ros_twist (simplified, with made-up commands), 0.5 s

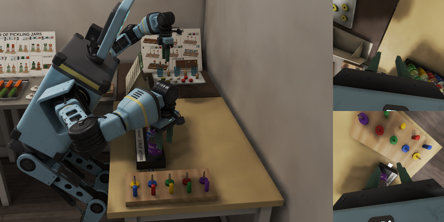R 454 -362 166, -1 1 -100, -62 -79 0, 46. L 450 339 260, 0 -1 -100, 34 -94 1, 42. Base. Camera 466 -1449 861, -1 89 -46, 100 1 1

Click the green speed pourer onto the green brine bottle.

right_twist: {linear: {x: 0.040, y: -0.110, z: -0.127}, angular: {x: 0.00, y: -0.01, z: 0.00}}
right_gripper: {position: 0.046}
left_twist: {linear: {x: 0.000, y: 0.000, z: 0.000}, angular: {x: 0.00, y: 0.00, z: 0.00}}
left_gripper: {position: 0.042}
cmd_vel: {linear: {x: 0.000, y: 0.000}, angular: {z: 0.000}}
